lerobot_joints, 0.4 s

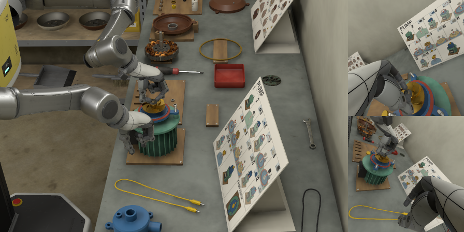R joints 95 91 -106 125 91 -30 7, 576 -327 225, 0 0 -100, 72 70 0, 13, tips 15 30 134, 16 71 135, 7 47 81, -11 43 72. L joints 82 26 -81 113 51 -104 124, 592 -49 188, 0 0 -100, -93 -38 0, 3, tips 18 -38 122, 18 -66 124, 7 -47 80, -11 -43 71. Torso joints 723. Base. Camera 798 -1569 1246, -7 80 -59, 100 6 -4
{"right_j1.pos": 94.5, "right_j2.pos": 91.0, "right_j3.pos": -105.7, "right_j4.pos": 124.8, "right_j5.pos": 91.3, "right_j6.pos": -29.7, "right_j7.pos": 6.9, "right_grip.pos": 13, "right_thumb_x.pos": 15.1, "right_thumb_y.pos": 29.6, "right_thumb_z.pos": 134.3, "right_index_x.pos": 16.1, "right_index_y.pos": 71.5, "right_index_z.pos": 135.1, "right_middle_x.pos": 6.8, "right_middle_y.pos": 46.8, "right_middle_z.pos": 80.7, "right_ring_x.pos": -11.0, "right_ring_y.pos": 43.2, "right_ring_z.pos": 71.5, "left_j1.pos": 82.4, "left_j2.pos": 25.6, "left_j3.pos": -81.2, "left_j4.pos": 112.7, "left_j5.pos": 51.2, "left_j6.pos": -104.4, "left_j7.pos": 123.5, "left_grip.pos": 3, "left_thumb_x.pos": 17.6, "left_thumb_y.pos": -37.6, "left_thumb_z.pos": 122.0, "left_index_x.pos": 18.2, "left_index_y.pos": -66.5, "left_index_z.pos": 123.9, "left_middle_x.pos": 6.7, "left_middle_y.pos": -46.7, "left_middle_z.pos": 79.7, "left_ring_x.pos": -10.7, "left_ring_y.pos": -43.1, "left_ring_z.pos": 70.8, "t1.pos": 723.3, "forward.pos": 0.0, "left.pos": 0.0, "turn_left.pos": 0.0}

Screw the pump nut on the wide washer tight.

{"right_j1.pos": 94.1, "right_j2.pos": 90.8, "right_j3.pos": -106.0, "right_j4.pos": 124.8, "right_j5.pos": 90.3, "right_j6.pos": -29.2, "right_j7.pos": 7.4, "right_grip.pos": 12, "right_thumb_x.pos": 15.4, "right_thumb_y.pos": 30.1, "right_thumb_z.pos": 134.4, "right_index_x.pos": 15.9, "right_index_y.pos": 71.6, "right_index_z.pos": 135.1, "right_middle_x.pos": 6.9, "right_middle_y.pos": 46.8, "right_middle_z.pos": 80.0, "right_ring_x.pos": -11.0, "right_ring_y.pos": 43.2, "right_ring_z.pos": 71.6, "left_j1.pos": 81.6, "left_j2.pos": 33.7, "left_j3.pos": -84.3, "left_j4.pos": 117.9, "left_j5.pos": 44.0, "left_j6.pos": -84.1, "left_j7.pos": 99.6, "left_grip.pos": 1, "left_thumb_x.pos": 18.2, "left_thumb_y.pos": -44.1, "left_thumb_z.pos": 120.4, "left_index_x.pos": 19.1, "left_index_y.pos": -60.5, "left_index_z.pos": 121.8, "left_middle_x.pos": 6.6, "left_middle_y.pos": -46.8, "left_middle_z.pos": 78.4, "left_ring_x.pos": -10.8, "left_ring_y.pos": -43.6, "left_ring_z.pos": 69.9, "t1.pos": 727.6, "forward.pos": 0.0, "left.pos": 0.1, "turn_left.pos": 0.0}
